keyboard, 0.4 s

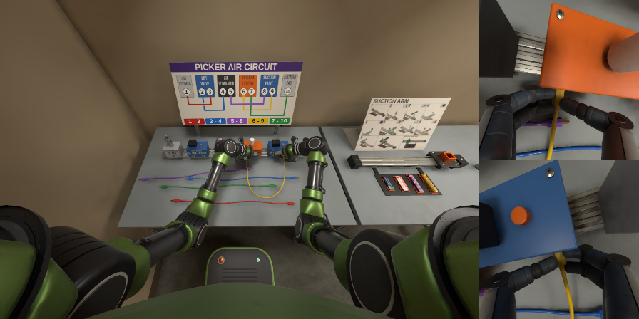R 242 738 517, -12 94 32, 98 16 -13, 5, tips 0 -10 126, 12 13 132, -12 13 131. L 41 736 514, 14 93 34, 98 -17 7, 5, tips 0 9 126, 12 -14 132, -12 -12 131. Base. Head 0 56. Camera 774, 0 82 57, 100 0 0

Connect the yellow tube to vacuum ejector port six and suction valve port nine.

R> s6 x5 L> r1 s5 x5
